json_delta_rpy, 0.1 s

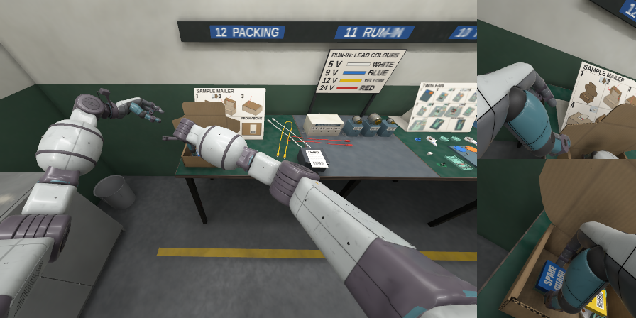R 832 227 44, 0 0 -100, 100 -1 0, 30, tips 21 22 153, 22 91 155, 9 55 79. L 892 395 234, 13 -81 -58, -99 -16 0, 38, tips 21 -18 153, 21 -98 154, 9 -54 92. Base. Head 0 46. Camera 195 0 647, 69 0 -72, 0 -100 0

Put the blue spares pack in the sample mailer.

{"right": {"grip": 0.14, "thumb": {"thumb_x": -2.0, "thumb_y": -8.0, "thumb_z": 2.0}, "index": {"index_x": -2.0, "index_y": 9.0, "index_z": 2.0}}, "left": {"position": {"x": 0.9, "y": 0.9, "z": -0.9}, "grip": 0.27, "thumb": {"thumb_x": 0.0, "thumb_y": -3.0, "thumb_z": 0.0}, "index": {"index_x": 0.0, "index_y": 3.0, "index_z": 0.0}}}
